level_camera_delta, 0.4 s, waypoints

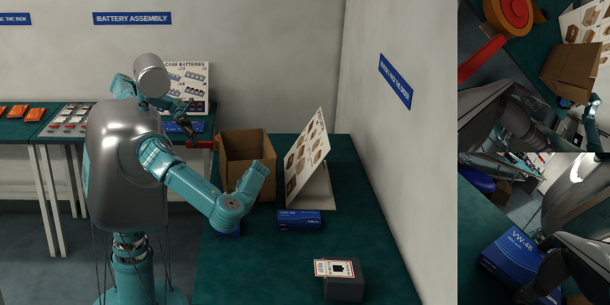R -17 1048 1548, -1 100 0, -100 -1 7, 85, tips 14 -3 124, 21 100 126, 4 94 126. L -190 924 2052, 5 -20 -98, -45 -88 16, 96, tips 15 12 123, 21 -106 124, 4 -107 125. Base. Camera 1066, -1 45 90, 100 1 0

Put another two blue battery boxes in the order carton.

R500450500500499500486t503538499i498475503m500495500 L500500500500500499500t501500500i500500500m500500500 B500500500
